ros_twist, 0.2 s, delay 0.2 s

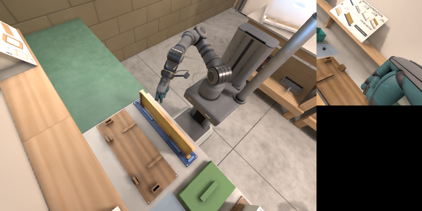R 425 -65 287, 22 22 -95, 93 25 28, 0, tips 18 37 68, 15 40 105, 5 37 62. Base. Camera 700 190 892, -36 -35 -87, -77 63 6

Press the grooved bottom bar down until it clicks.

twist: {linear: {x: 0.000, y: 0.000, z: 0.000}, angular: {x: 0.00, y: 0.00, z: 0.00}}
gripper: {position: 0.073}
thumb: {thumb_x: -0.010, thumb_y: -0.151, thumb_z: 0.020}
index: {index_x: 0.017, index_y: 0.081, index_z: -0.020}
middle: {middle_x: 0.004, middle_y: 0.187, middle_z: 0.075}
cmd_vel: {linear: {x: 0.000, y: 0.000}, angular: {z: 0.00}}
